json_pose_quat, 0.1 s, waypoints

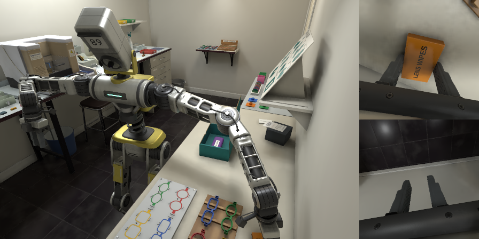R 327 -287 181, 14 0 -99, 0 100 0, 30. L 331 704 18, -6 20 -98, -95 -30 0, 54. Base. Camera 852 596 736, -82 -32 -48, -35 94 -2
{"right": {"position": [0.327, -0.287, 0.181], "rotation": [0.068, -0.002, 0.998, 0.001], "gripper": 0.030}, "left": {"position": [0.331, 0.704, 0.018], "rotation": [0.061, -0.803, 0.587, 0.084], "gripper": 0.054}, "base": [0.000, 0.000, 0.000]}

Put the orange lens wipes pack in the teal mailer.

{"right": {"rotation": [0.073, -0.003, 0.997, -0.001]}, "left": {"position": [0.331, 0.702, 0.029], "rotation": [0.062, -0.803, 0.587, 0.083], "gripper": 0.053}}
